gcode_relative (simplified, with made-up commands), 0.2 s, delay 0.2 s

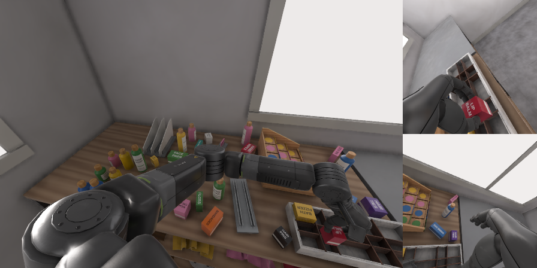R 572 -167 447, 0 0 -100, 100 0 0, 96, tips 15 -12 123, 21 106 124, 4 106 125, -13 107 122, -28 104 102. L 473 -117 135, -1 1 -100, -51 86 1, 29, tips 15 -25 124, 24 -69 126, 6 -69 125, -10 -42 56, -22 -42 51. Base. Head 42 36. Camera 66 56 643, 59 54 -60, 67 -74 -1

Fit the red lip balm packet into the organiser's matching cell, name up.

T1 G91 G1 X-0.1 Y0.5 Z0.1
T2 G91 G1 X0.7 Y-1.7 Z-5.2 A-0.1 B-0.1 C-0.4 S14.3
